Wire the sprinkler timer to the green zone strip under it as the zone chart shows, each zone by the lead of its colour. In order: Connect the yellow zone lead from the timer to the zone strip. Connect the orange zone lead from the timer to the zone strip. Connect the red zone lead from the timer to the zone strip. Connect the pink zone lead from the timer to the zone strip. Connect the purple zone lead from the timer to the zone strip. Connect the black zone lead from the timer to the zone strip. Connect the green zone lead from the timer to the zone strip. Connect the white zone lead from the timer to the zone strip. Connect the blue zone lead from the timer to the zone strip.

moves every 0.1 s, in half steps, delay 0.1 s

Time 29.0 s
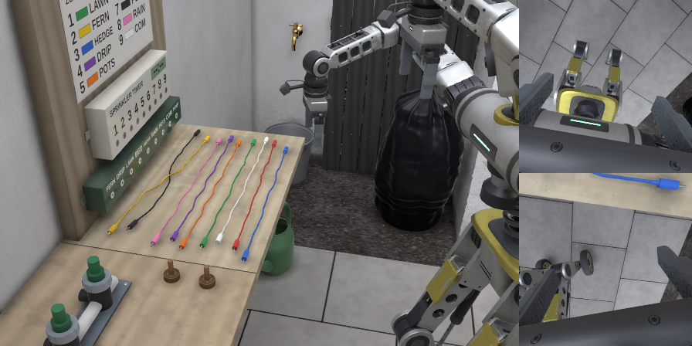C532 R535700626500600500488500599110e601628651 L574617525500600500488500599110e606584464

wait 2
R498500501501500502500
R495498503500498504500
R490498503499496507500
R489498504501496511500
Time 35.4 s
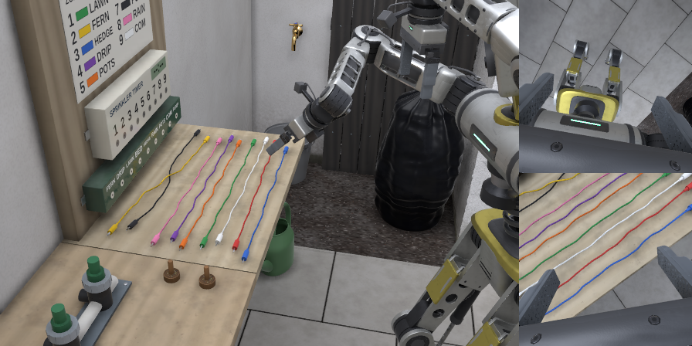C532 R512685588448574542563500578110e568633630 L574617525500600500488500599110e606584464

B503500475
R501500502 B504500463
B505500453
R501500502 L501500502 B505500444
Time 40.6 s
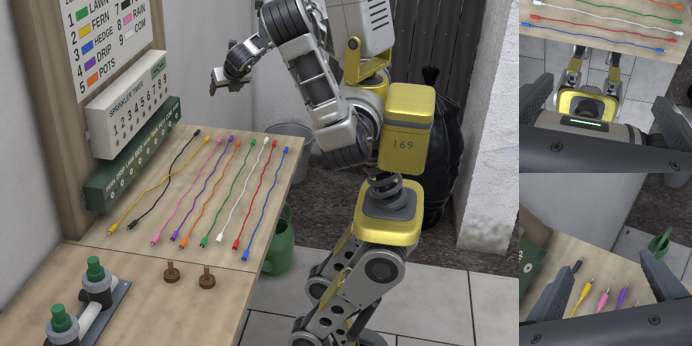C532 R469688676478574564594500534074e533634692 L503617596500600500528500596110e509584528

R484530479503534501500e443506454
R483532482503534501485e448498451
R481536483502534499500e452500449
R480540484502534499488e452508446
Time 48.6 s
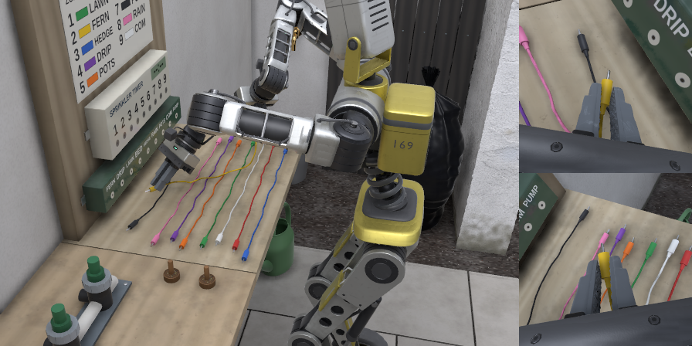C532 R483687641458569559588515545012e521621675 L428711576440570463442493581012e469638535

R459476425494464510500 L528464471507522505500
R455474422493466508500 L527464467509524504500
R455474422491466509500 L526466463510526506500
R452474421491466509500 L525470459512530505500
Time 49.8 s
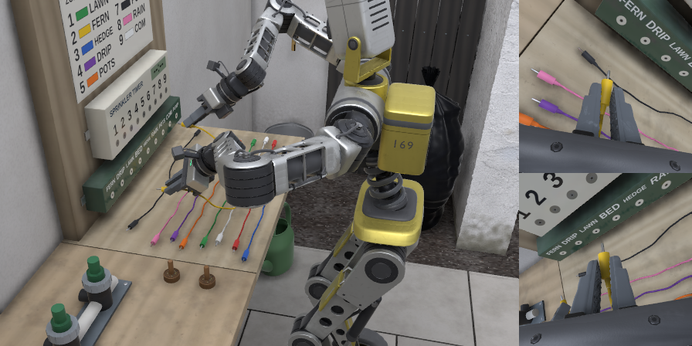C532 R447674592424565501534538586012e511621659 L439698552430566528504465593012e491640471

R411510453494482501500 L433526507512526500500e503524494
R416516471496486500500 L419528519509520500500e475512521
R426518486496492502500 L418526524506512499500e458506536
R444516498 L431520524502506499500e459500538
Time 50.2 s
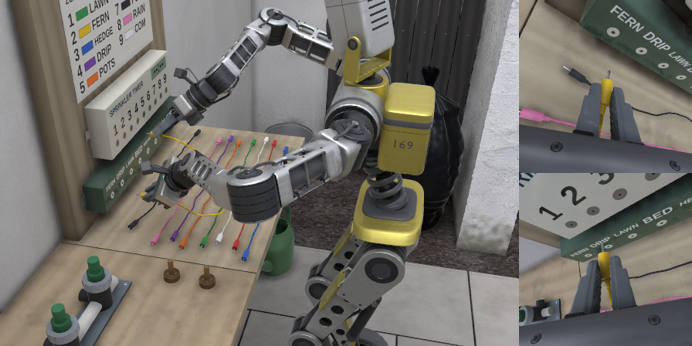C532 R429676583424564489522541588012e505628652 L424703554437563545520458588012e493645468

R462512505 L450514516e468498533
R481506506500500500500 L473506508500500500500e483498519
Le493498508
hold
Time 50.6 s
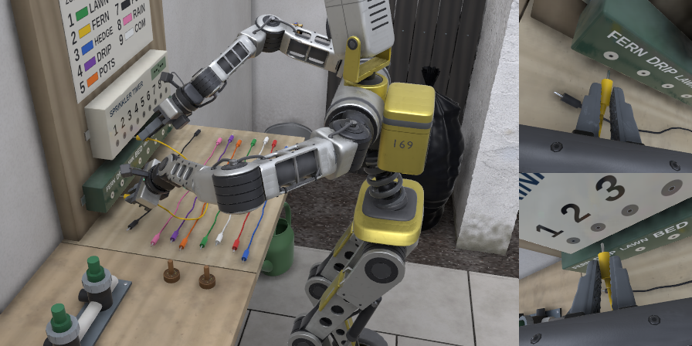C532 R421677583424564488521542588012e503631649 L415706557438563546522457588012e486645475

hold
R500500500
L500500500
hold
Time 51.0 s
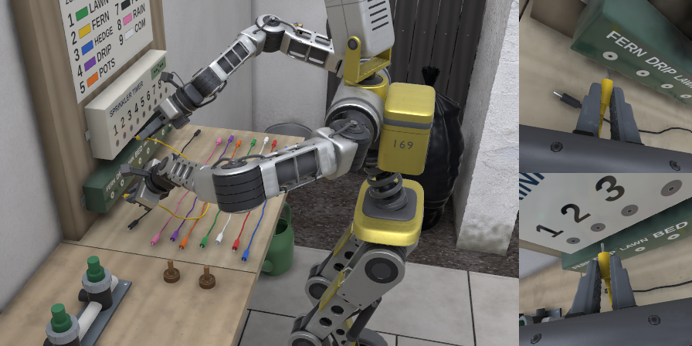C532 R421678583424564488522542588012e503631649 L415706557438563546522457588012e486645475

hold
hold
hold
hold
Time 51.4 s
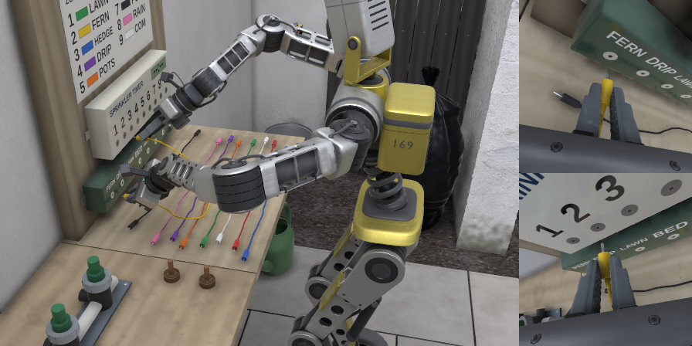C532 R421678583424564489522542588012e503631649 L415706557438563546522457588012e486645475

R492498502500498500500 L492500502
R484496504 L482502505501502502500
R480498504 L480502504
R481498503 L481500503500500500500
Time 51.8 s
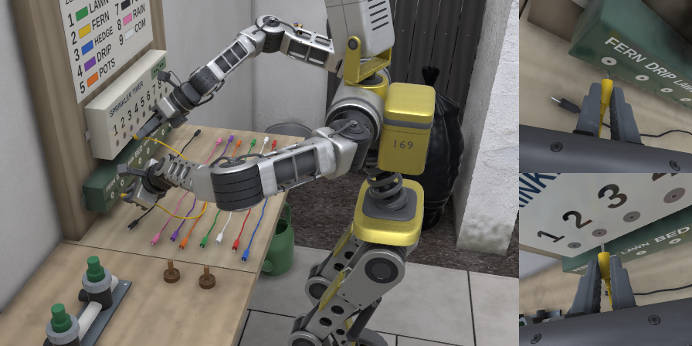C532 R419677584424564488521542588012e503632648 L413706558438563547523457587012e485645476

R484498504 L484498504
R486500503 L486500503
R487500505 L488500502
R489500504 L486498503
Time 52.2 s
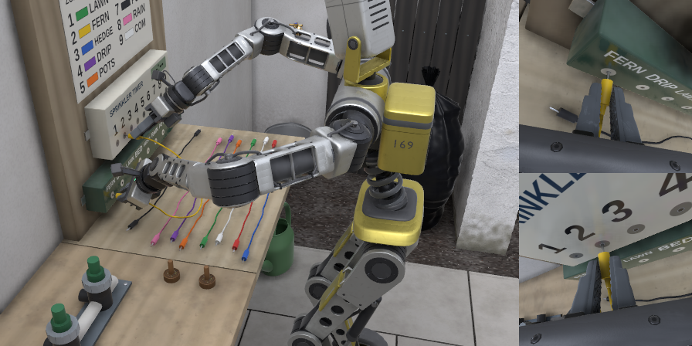C532 R416677584424564488521542588012e502633647 L409706558438563547522457587012e483645478

R490500503
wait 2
R496500502
L492498502
R495500503 L486498503
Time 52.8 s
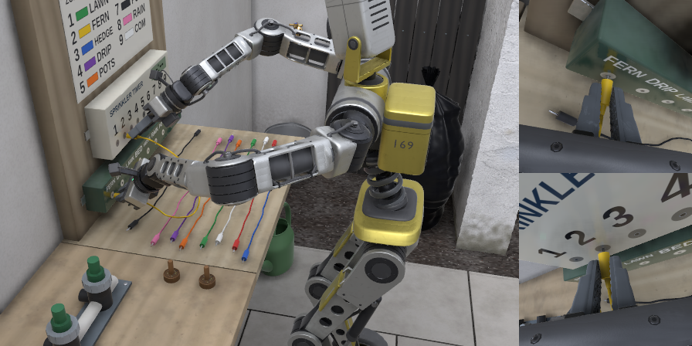C532 R415677585424564488521542588012e502633647 L409706559438563547522457587012e483644479

R490498503 L478498505
R487498505 L472498506
R485498506 L467498507
R481498506
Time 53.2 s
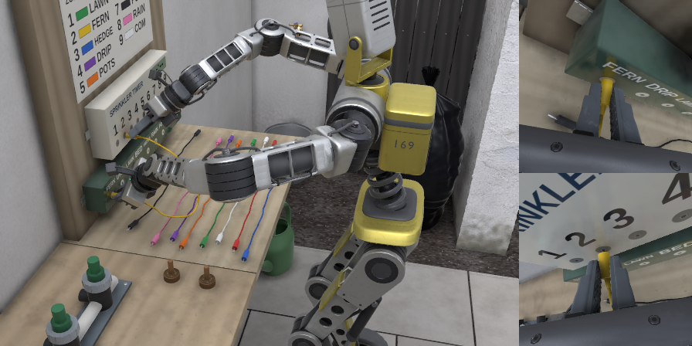C532 R414677585424564488521542588012e502634646 L407706559439564547522457587012e482643481

R475498509
R474498510 L480498504
R474498510 L484498504
L484498504
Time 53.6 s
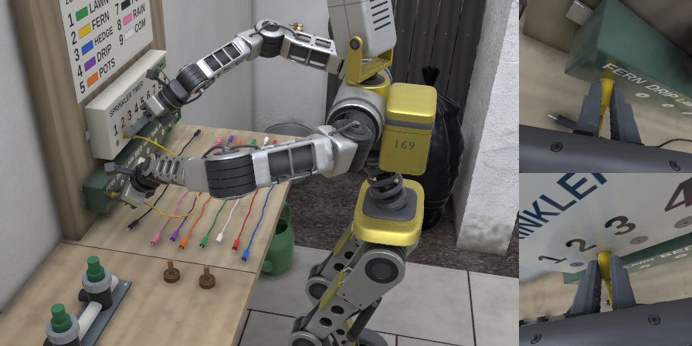C532 R413677585425565487521542589012e502634645 L407706559440564547522457588012e481643482

hold
hold
R489498504 L495500503
R502498499 L501500502
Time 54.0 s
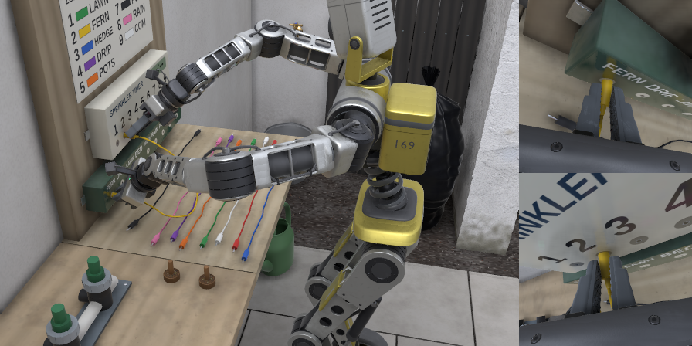C532 R413677585425565487521541589012e502634645 L407706559439564547522457588012e481643481

R504498498 L504500503
R504498498
hold
hold
R504498498500500500510 L503500501500500500510
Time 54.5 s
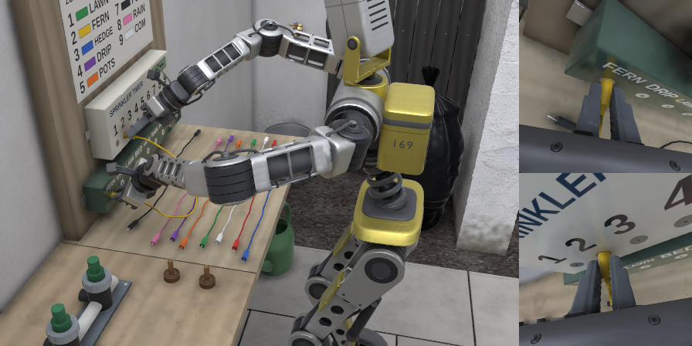C532 R413677585424564488521542588012e502634646 L407706559438563547522457588012e482644480

hold
L503500501
hold
R513490502 L510490492
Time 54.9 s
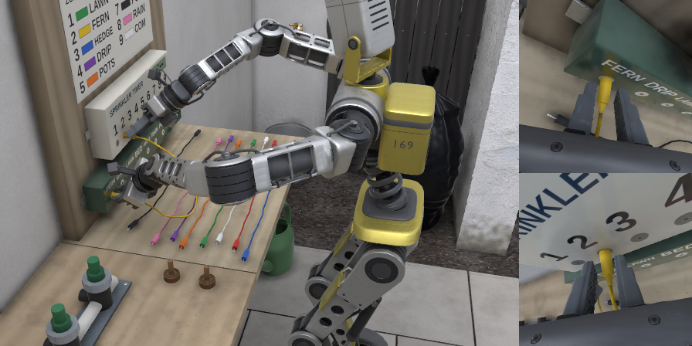C532 R414677585424564488521542588022e502634646 L407706559438563547522457588022e482644480

R535472506500502500500 L529472477500498500500
R559456509502508499500 L549456464498492501500e541484455
R579452511504516500500 L562452455496486500500
R591460512508524498500 L572456449492478498500
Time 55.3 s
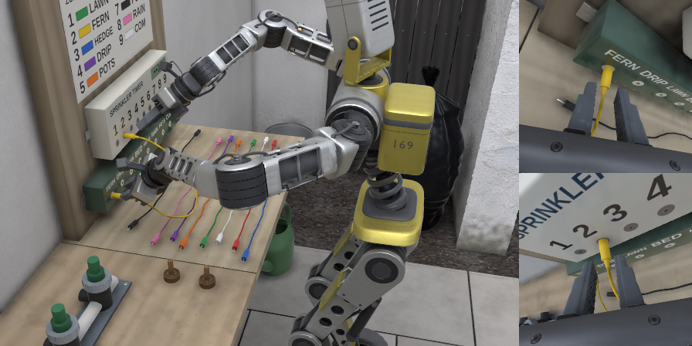C532 R423670586424564492525541588022e504629650 L415699553436563543519458589022e487643474

R598472513509530495500e523440492 L578464446491472496500
R601484518509534495500 L577472449492470498500
R598496529509536495500 L573480453489470497500
R590508540508538493500 L565488460488468495500
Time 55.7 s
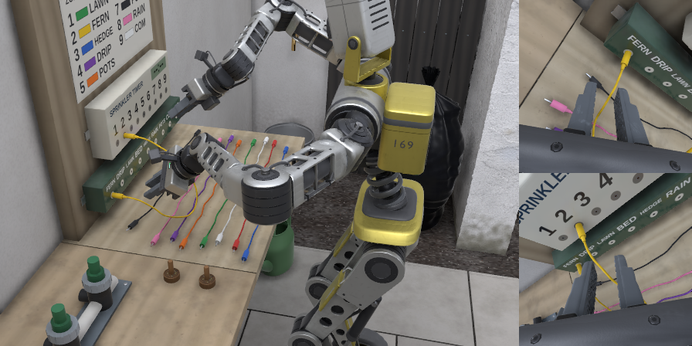C532 R444665590425565513545535582022e509617650 L432692542430567526499463593022e499643464

R581518549507538492500 L557492467490466494500
R574524560507536492500 L549498473492466493500
R568530570508536493500 L544502480492468493500
R561534578509536491500 L538504486490468494500e464472534
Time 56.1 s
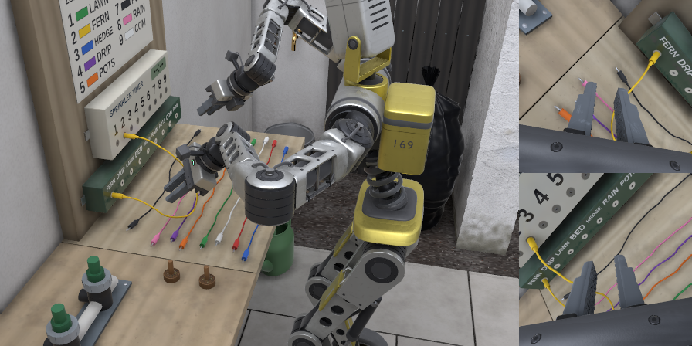C532 R462668601435567535567529569022e512612649 L444690535429571504475470592022e500642463

R557538583506538490500 L533506489491466491500
R552542588506538490500e512494523 L527506492491466491503
R546546589506536490500e516486521 L525510496492468493500
R543546588504536491503e511500528 L523512496493468492500
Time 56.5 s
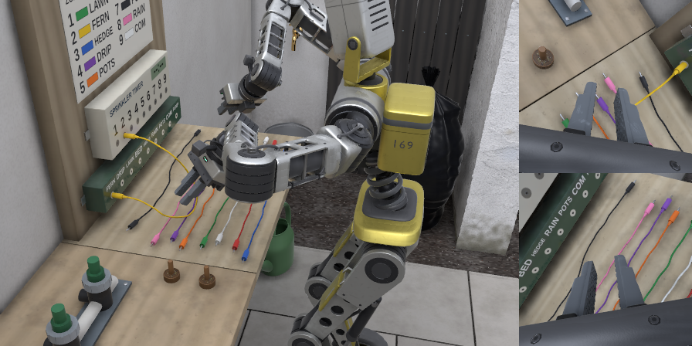C532 R474677619452569554585521549022e514612654 L451692533435574482451479585025e491637471

R539548588504536491500 L520514498494466489500
R534550586504536491500 L514518501494466489500
R530550584503536489500 L511520503495468491500
R525552580501534490500 L508524502497468490500
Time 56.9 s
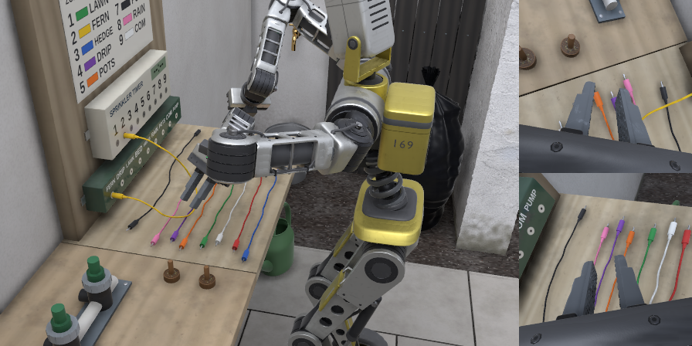C532 R482688639473570566596514525022e516615662 L455695533447577463431486571025e483634482

R520554574501534490500 L504528503497468490500
R510556565501536490500 L499534503496468489500
R504558557500536491500 L493542504499468489500
R494564547500532491500 L485550506499468489500
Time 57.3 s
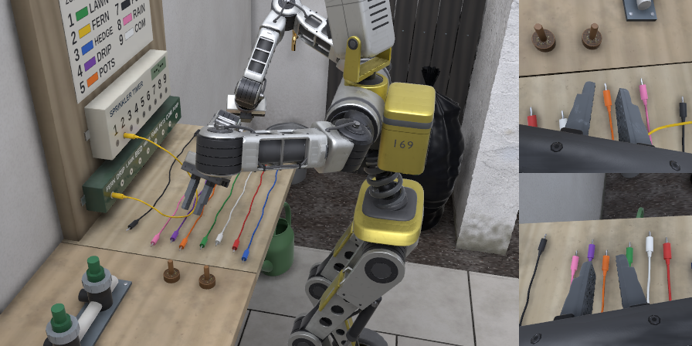C532 R486700654497570571600506498025e516623670 L455702534464579450414494551025e477636491

R481572536500530491500 L479562507500470491500
R475570525499524494500 L476564506501478493500
R477558512498512496500 L478556505502488495500
R486536503499504498500 L485538506
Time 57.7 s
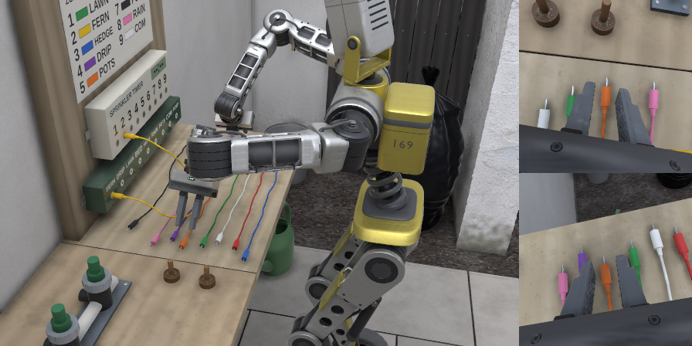C532 R482715662516570569597500478025e512634670 L451715535480581444406500533025e472643499

R494516501
hold
L500500500
hold
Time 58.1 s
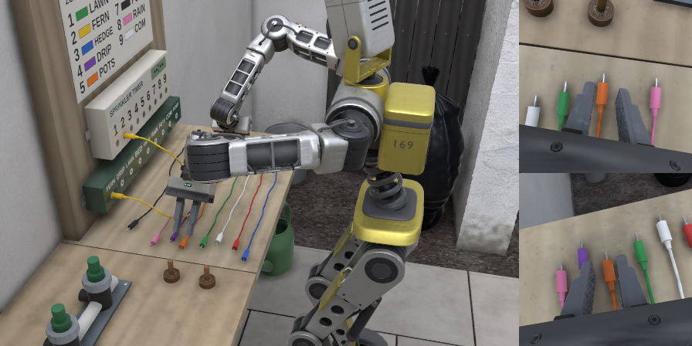C532 R480718662517571569597500477025e510638669 L449718536481581445406500533025e471646500

R499510498498502501497 L499510498500498500497
R500528500 L501528497498498501497
R498536501500502500500 L501538497
R498530501 L500532500
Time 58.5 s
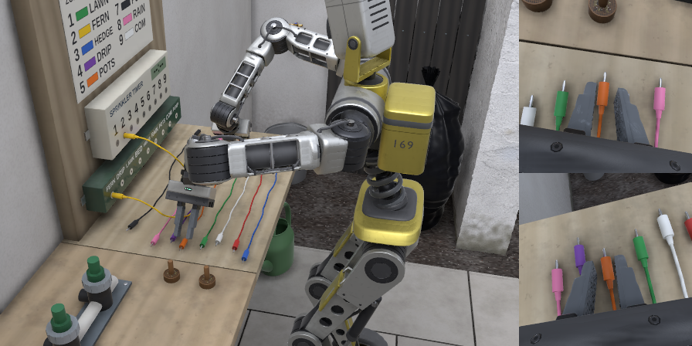C532 R480722662517571568597500476022e510640669 L449722535481581444405500532022e471647501

R500518500 L500518500501500502500
hold
hold
hold
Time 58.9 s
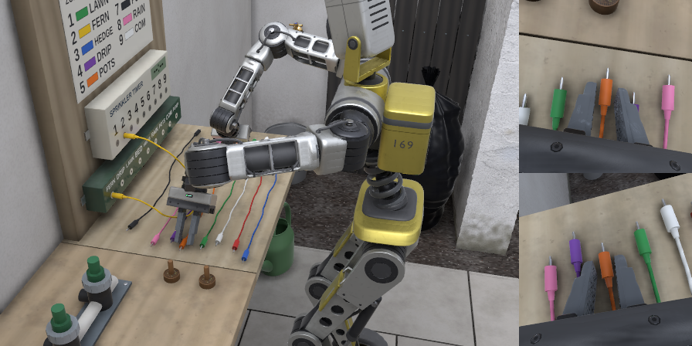C532 R480725662517571568597500475022e509643668 L449726535480581444405499532022e471650502

R500500500500500500478 L500500500500500500478
hold
hold
hold
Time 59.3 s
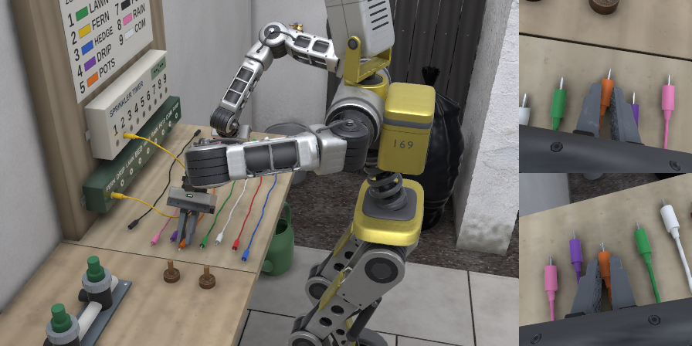C532 R480725662517571568597500475011e509643668 L449726535480581444405499532011e471650502

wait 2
R519478492 L518476499
R541458482e512462509 L542454498e507470485
R567456472501498502500 L572454495500502500500
R584466466501494502500 L590464494500506500500
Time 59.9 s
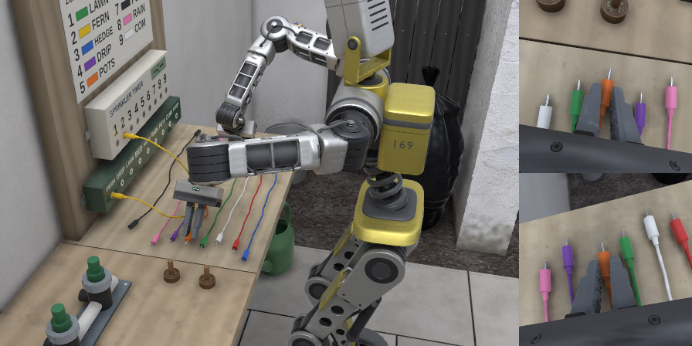C532 R486719659517571568597501476011e510639669 L456720535480581445406499533011e471647500

R579462461500486504500 L588458502502514504500e505470497
R564454463501478506500 L575448512501522506500e501452511
R533452468502470508500 L548444529504528507500e501444527
R504456477502466508500 L518444545504532507500e501436540
